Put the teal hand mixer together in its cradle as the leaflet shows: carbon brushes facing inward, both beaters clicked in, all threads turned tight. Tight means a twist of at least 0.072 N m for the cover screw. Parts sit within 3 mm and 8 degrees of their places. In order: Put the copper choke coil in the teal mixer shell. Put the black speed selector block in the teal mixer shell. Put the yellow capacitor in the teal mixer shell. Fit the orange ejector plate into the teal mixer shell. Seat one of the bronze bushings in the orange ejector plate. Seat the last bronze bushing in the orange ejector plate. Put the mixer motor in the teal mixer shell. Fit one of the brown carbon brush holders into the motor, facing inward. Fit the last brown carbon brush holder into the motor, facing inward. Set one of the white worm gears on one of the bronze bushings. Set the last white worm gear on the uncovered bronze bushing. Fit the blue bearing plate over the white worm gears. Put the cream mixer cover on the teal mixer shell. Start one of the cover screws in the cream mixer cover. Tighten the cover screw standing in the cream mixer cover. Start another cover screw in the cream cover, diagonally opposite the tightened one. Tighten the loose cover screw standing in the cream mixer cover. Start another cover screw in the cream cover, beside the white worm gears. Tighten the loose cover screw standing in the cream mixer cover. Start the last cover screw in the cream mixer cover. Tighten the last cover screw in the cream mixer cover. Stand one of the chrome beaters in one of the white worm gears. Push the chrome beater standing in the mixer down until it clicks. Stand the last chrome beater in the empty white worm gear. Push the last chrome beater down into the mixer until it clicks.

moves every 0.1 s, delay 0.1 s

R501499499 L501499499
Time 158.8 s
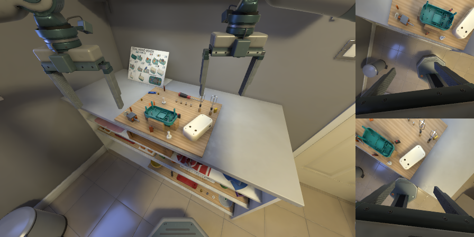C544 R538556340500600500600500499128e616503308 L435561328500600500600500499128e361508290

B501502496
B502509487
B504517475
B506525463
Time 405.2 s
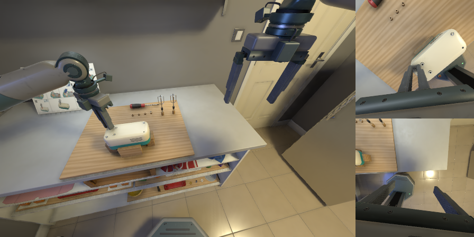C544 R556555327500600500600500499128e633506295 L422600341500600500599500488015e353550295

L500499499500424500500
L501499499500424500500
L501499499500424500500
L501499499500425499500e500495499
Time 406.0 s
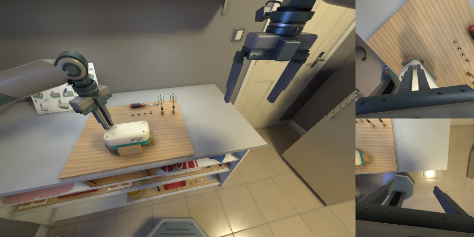C544 R556554327500600500600500499128e633506295 L422599341500600500505500600015e353547295

L500499499500463500500
hold
hold
L501499499
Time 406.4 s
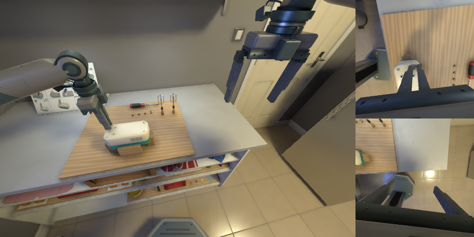C544 R556554327500600500600500499128e633506295 L422599341500600500473500596015e353547295

hold
hold
L501499499501509500485
L500499499501521500500
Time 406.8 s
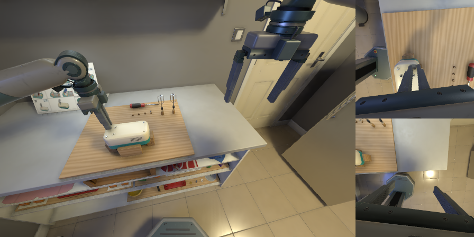C544 R556554327500600500600500499128e633506295 L422599341500600500477500597008e353547295

L500499499500540500500e501499501
L500499499500556500500
L500499499500567500500
L500499499500573500500
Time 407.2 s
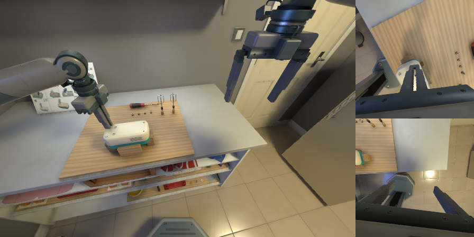C544 R556554327500600500600500499128e633506295 L422599341500600500526500596008e353546295

L500499499500575500500
L500499499500575500500
L500499499501575500500e502502502
L500499499501576500500
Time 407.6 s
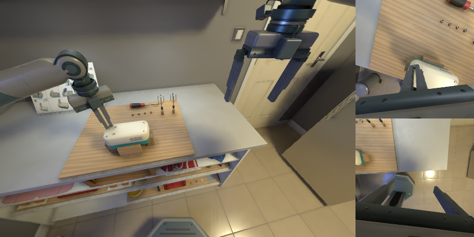C544 R556554327500600500600500499128e633506295 L422599341500600500589500546008e353548295

L500499499501576500500
L500499499500576500500
L500499499500576500500
L500499499500576500500e501503502
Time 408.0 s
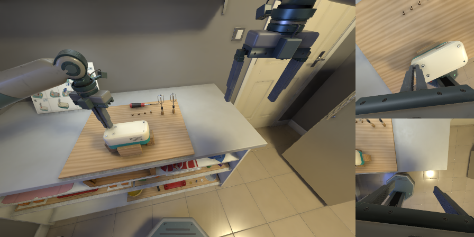C544 R556554327500600500600500499128e633506295 L422599341500600500594500465008e353549295

L500499499500576500500
L500499499500576500500
L500499499500576500500
L501499499501576500500e502502502
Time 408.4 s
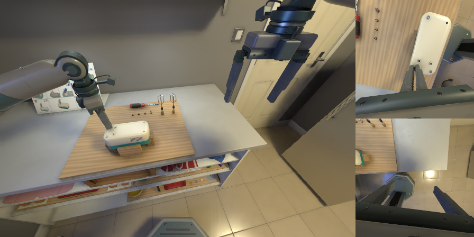C544 R556554327500600500600500499128e633506295 L422600341500600500536500407008e353551296

L501499499501576500500
L501499499501576500500
L500499499500576500500
L500499499500576500500
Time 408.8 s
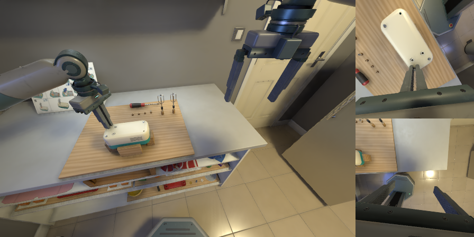C544 R557554327500600500600500499128e633506295 L422599341500600500446500416008e353551296

L500499499500575500500e500503501
L500499498500575500500
L500499498500576500500
L500499499500576500500
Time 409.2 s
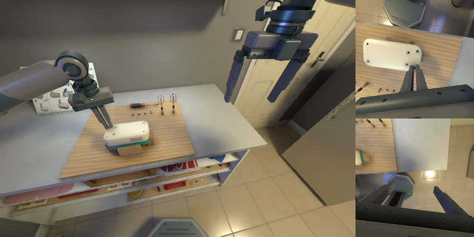C544 R556555327500600500600500499128e633506295 L422600341500600500404500473008e353553296

L500499499500576500500
L500499499500574500500e500502501
L500499499500566500500
L500499499500555500500
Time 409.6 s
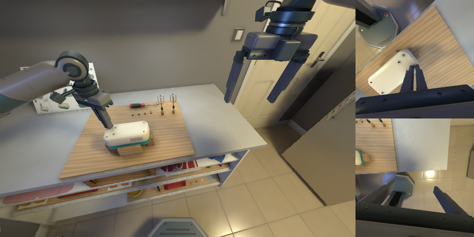C544 R557554327500600500600500499128e633506295 L422600341500600500414500552008e354554296

L500499499500537500500
hold
hold
hold
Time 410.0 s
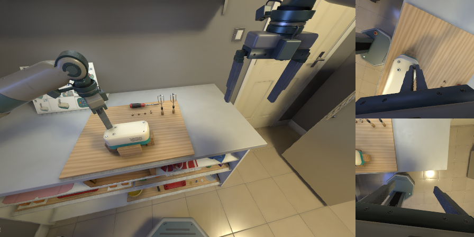C544 R556554327500600500600500499128e633506295 L422599341500600500435500576008e354554296

hold
hold
L500499499500491500510
L500499498500479500507
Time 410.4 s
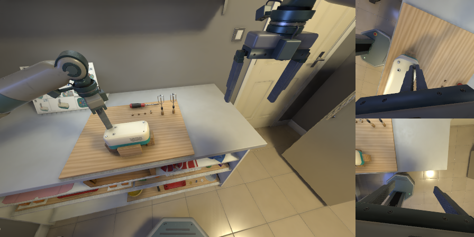C544 R556554327500600500600500499128e633506295 L422599341500600500432500573018e354554297

L500499498500460500500
L501499499500444500500
L501499499500433500500e499496500
L501499499500428500500
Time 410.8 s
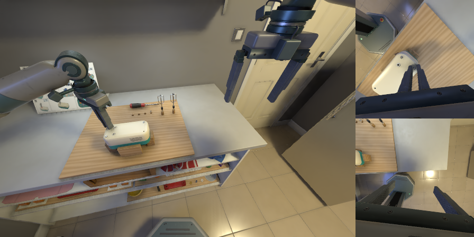C544 R556554327500600500600500499128e633506295 L422599341500600500405500531015e354554296

L500499499500425500500
L500499499500424500500
L500499499500424500500
L500499499500424500500e500496499
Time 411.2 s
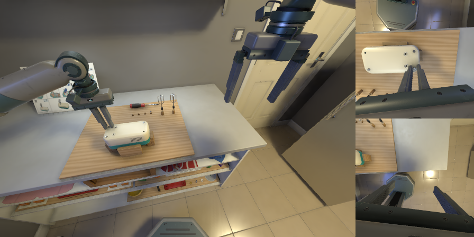C544 R556554327500600500600500499128e633506295 L422600341500600500413500451015e353553296

L501499499500424500500
L501498499500424500500
L501499499500424500500
L500499499500425500500
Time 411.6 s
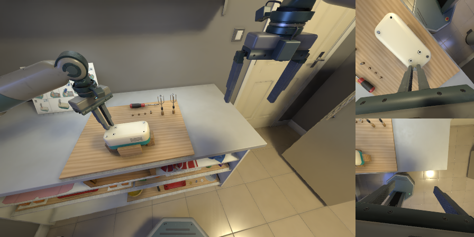C544 R556555327500600500600500499128e633506295 L422600341500600500478500402015e353552296

Re500501501 L500499499500425500500e500495500
L500499499500424500500
L500499499500424500500
L500499498500424500500
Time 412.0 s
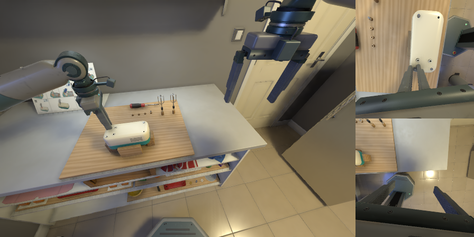C544 R557555327500600500600500499128e633506295 L422600341500600500566500425015e353551295

L500499498499424500500e500495500
L501499499500424500500
L501499499500424500500
L501499499500424500500
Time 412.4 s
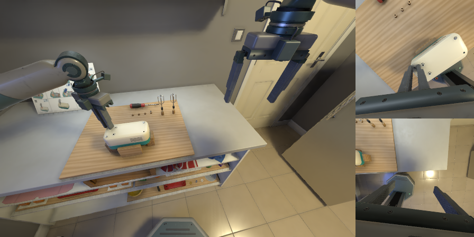C544 R557555327500600500600500499128e633506295 L422600341500600500600500498015e353549295

L500499499500424500500
L500499499500424500500e500496500
L500499499500425500500
L501499499500425500500
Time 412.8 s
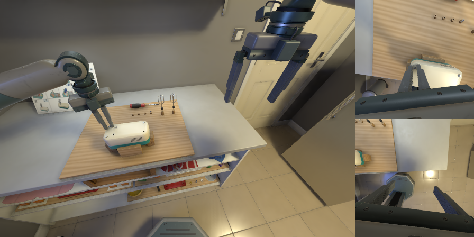C544 R557554327500600500600500499128e633506295 L422600341500600500568500573015e353548295

L501499499500424500500
L501499499500425500500
L500499499500433500500e499496499
L500499499501445500500
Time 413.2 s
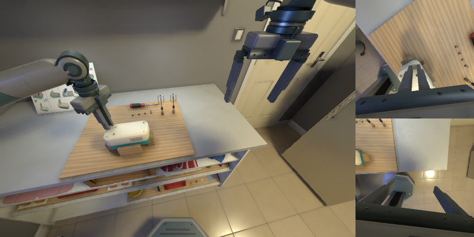C544 R556554327500600500600500499128e633506295 L422600341500600500504500600015e353547295

L500499499501464500500
L500499499501480500500
hold
hold
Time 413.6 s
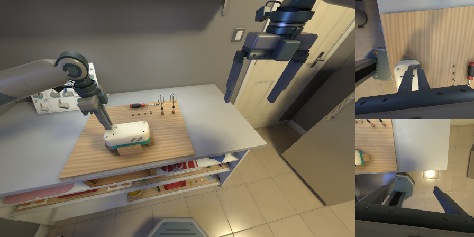C544 R556555327500600500600500499128e633506295 L422600341500600500472500596015e353546295

hold
hold
L501499499500510500485
L501499499500521500500
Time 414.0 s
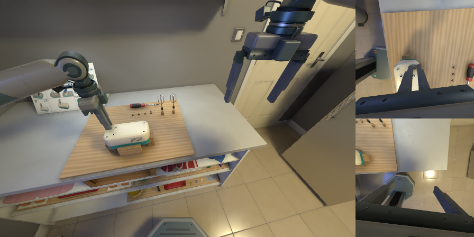C544 R556555327500600500600500499128e633506295 L422600341500600500477500597008e353546295

L501499499500540500500
L501499499500556500500
L501499499500568500500e501503502
L500499499500573500500
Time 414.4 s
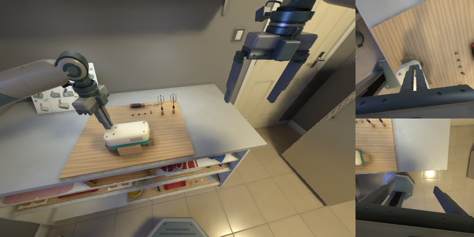C544 R557555327500600500600500499128e633506295 L422600341500600500536500593008e353548295

L500499499500575500500
L500499499500575500500
L500499499500576500500e502502502
L501499498500576500500
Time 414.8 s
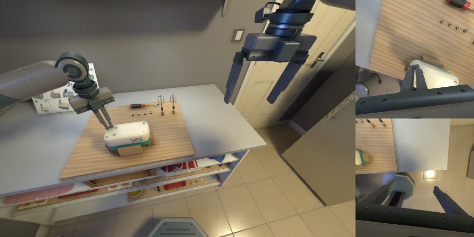C544 R557555327500600500600500499128e633506295 L422600341500600500593500536008e353549295

L501499498500576500500
L500499499500576500500
L500499499500576500500
L500499499500576500500e501504502
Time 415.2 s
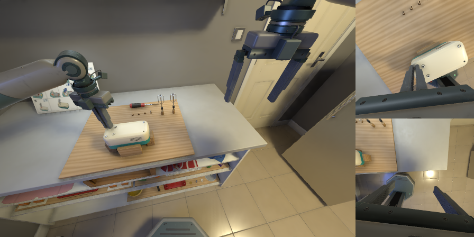C544 R556554327500600500600500499128e633506295 L422599341500600500593500464008e353550295

L500499499500576500500
L500499499500576500500
L500499499501575500500
L500499499501575500500e501502501
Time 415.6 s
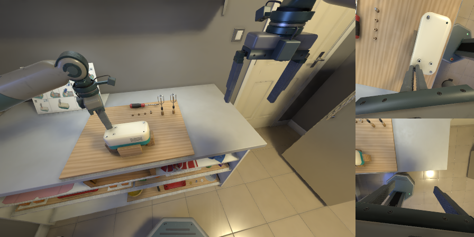C544 R556555327500600500600500499128e633506295 L422600341500600500536500407008e353551296

L500499499501576500500
L500499499501576500500
L500499499500576500500
L500499499500576500500
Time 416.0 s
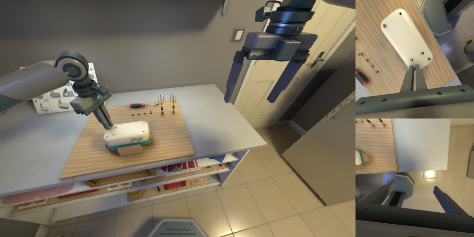C544 R556555327500600500600500499128e633506295 L422600341500600500455500411008e353552296

L500499499500576500500e501504503
L500499499501576500500
L500499499501576500500
L500499499501576500500e502502502
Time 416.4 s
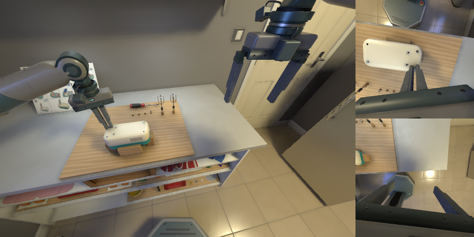C544 R556555327500600500600500499128e633506295 L422600341500600500404500474008e353554296

L500499499500576500500
L500499499500574500500
L500499499500566500500
L500499499500555500500
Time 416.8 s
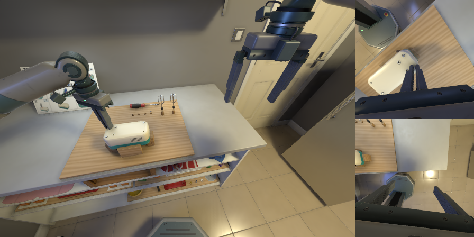C544 R556555327500600500600500499128e633506295 L422600341500600500419500558008e354555296

L501499499500537500500
hold
hold
hold
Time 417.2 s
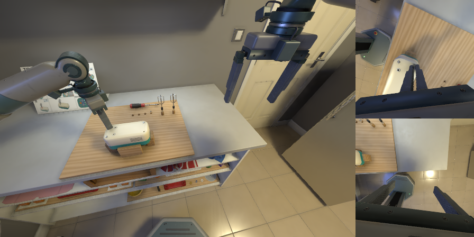C544 R557555327500600500600500499128e633506295 L422600341500600500435500576008e354555297

hold
hold
L500498499500491500510
L500498499500479500507e501496501
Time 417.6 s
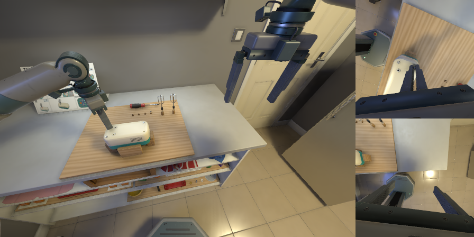C544 R557555327500600500600500499128e633506295 L422600341500600500434500575008e354555297

L500498499500460500500
L500499499500444500500
L500499498500433500500
L501499499500427500500
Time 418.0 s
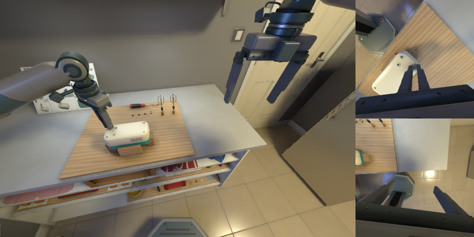C544 R556555327500600500600500499128e633506295 L422600341500600500405500532015e354555296

L501499499500425500500e499496500
L501499499500424500500
L500499499500424500500
L500499499500424500500
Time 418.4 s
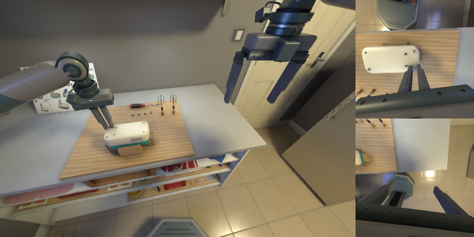C544 R557555327500600500600500499128e633506295 L422600341500600500418500442015e353553296

Re499501501 L500499499500424500500e500495500
L500499499500424500500
L500499498500425500500
L500499498500425500500
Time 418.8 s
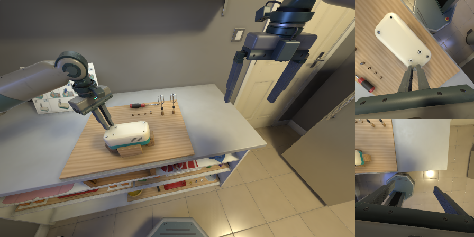C544 R556555327500600500600500499128e633506295 L422600341500600500478500402015e353552296

L501499499500424500500
L501499499500424500500e501495501
L501499499500424500500
L500499499500424500500
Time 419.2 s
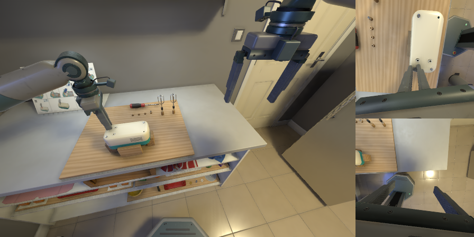C544 R556555327500600500600500499128e633506295 L422600341500600501566500425015e353551295

L500499498499424500500
L500499499500424500500
L500499499500424500500e500495500
L500499499500424500500
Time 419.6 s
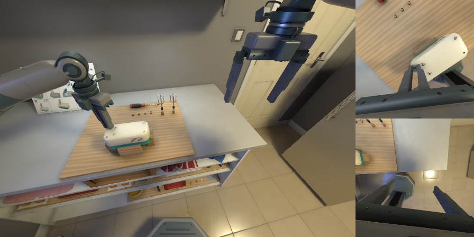C544 R556555327500600500600500499128e633506295 L422600341500600500599500488015e353550295

L500499499500424500500
L501499499500425499500
L501499499500425499500
L501499499500424500500e500494500
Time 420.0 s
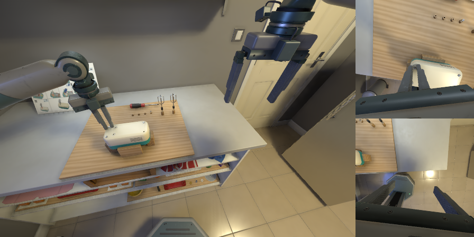C544 R557555327500600500600500499128e633506295 L422600341500600500568500573015e353549295

L500499499500424500500
L500499499500426500500
L500499499500434500500
L500499499500445500500
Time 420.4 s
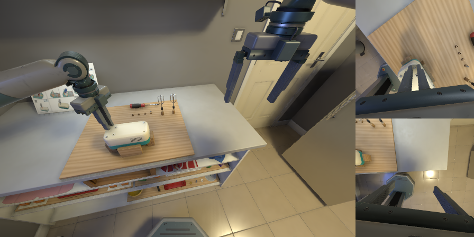C544 R556555327500600500600500499128e633506295 L422600341500600500497500600015e353547295

L501499499500463500500
L501499499
hold
hold
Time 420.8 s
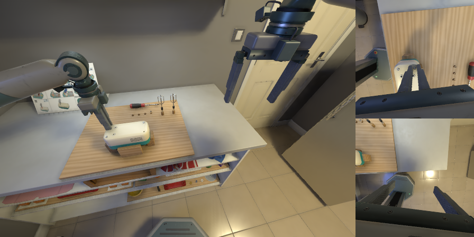C544 R556555327500600500600500499128e633506295 L422600341500600500473500596015e353547295

hold
hold
L500499499500509500485
L500499499500521500500
L500499499500539500500
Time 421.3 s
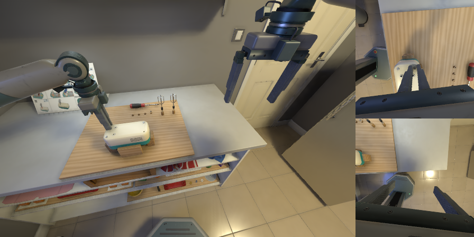C544 R556555327500600500600500499128e633506295 L422600341500600500481500598008e353547295

L500499499501556500500e501501501
L500499499501567500500
L500499499500573500500
L500499499500575500500
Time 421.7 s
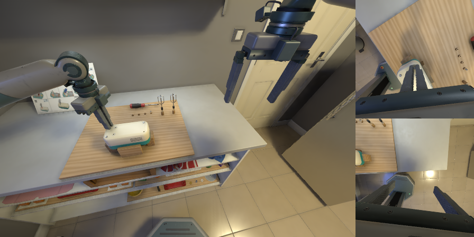C544 R557555327500600500600500499128e633506295 L422600341500600500545500589008e353548295

L500499499500576500500
L500499499500576500500e500503501
L500499499500576500500
L500499499500575500500
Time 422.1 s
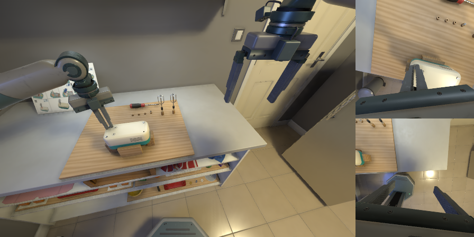C544 R556555327500600500600500499128e633506295 L422600341500600500593500536008e353549295

L500499499500575500500
L500499499500576500500
L501499499500576500500e501503502
L501499499501576500500
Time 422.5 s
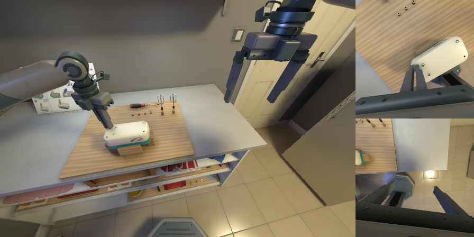C544 R556555327500600500600500499128e633506295 L422600341500600500589500455008e353551296

L501499499501576500500
L501499499500576500500
L501499499500576500500e501504502
L501499499500576500500
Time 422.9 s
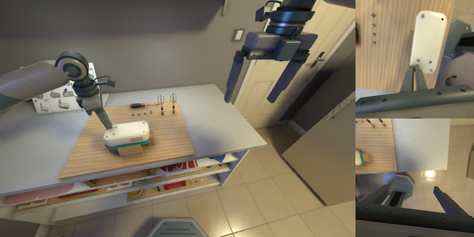C544 R557554327500600500600500499128e633506295 L422600341500600500526500404008e353552296

L501499499500576500500
L501499499500576500500
L501499498500576500500e501503502
L501499498500576500500
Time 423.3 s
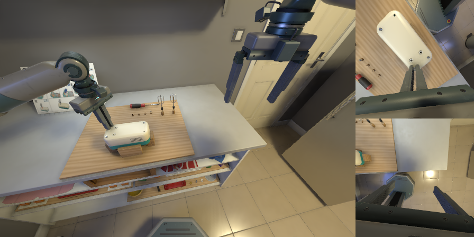C544 R557555327500600500600500499128e633506295 L422600341500600500446500416008e354553296

L500499498500576500500
L500499499500576500500
L500499499500575500500e500502501
L500499499500575500500
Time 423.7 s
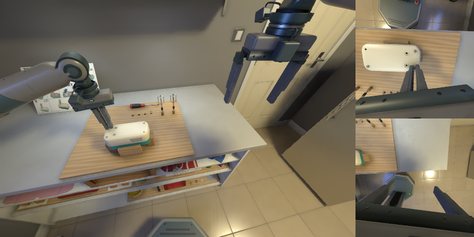C544 R556555327500600500600500499128e633506295 L422600341500600500401500484008e353554296

L501499499500574500500
L500499499500567500500
L500499499500556500500
L500499499500537500500
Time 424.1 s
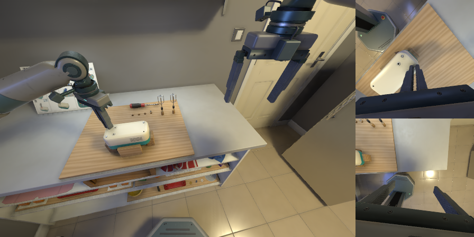C544 R556554327500600500600500499128e633506295 L422600341500600500419500558008e354555296

hold
hold
hold
hold
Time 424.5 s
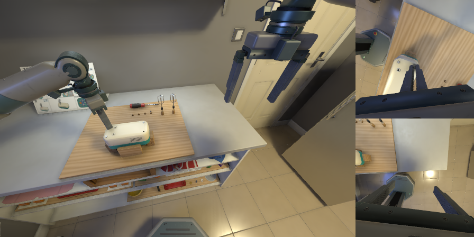C544 R556554327500600500600500499128e633506295 L422600341500600500435500576008e354555296

hold
L500499498500492500510
L500498498500481500507
L500498499500464500500
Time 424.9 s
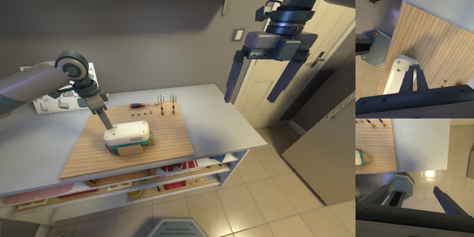C544 R556554327500600500600500499128e633506295 L422600341500600500432500573018e354555296

L501499499500449500500e500494501
L501499499500439500500
L501499499500434500500
L500499499500433500500
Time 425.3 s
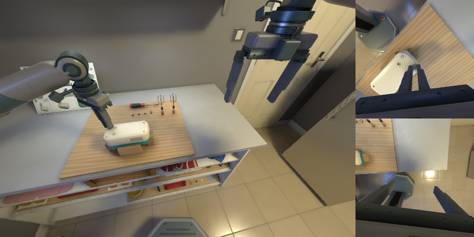C544 R556554327500600500600500499128e633506295 L422600341500600500402500519015e353553296

L500499499500432500500
L500499499500432500500
L501499499500432500500
L501499499500431500500e500497500
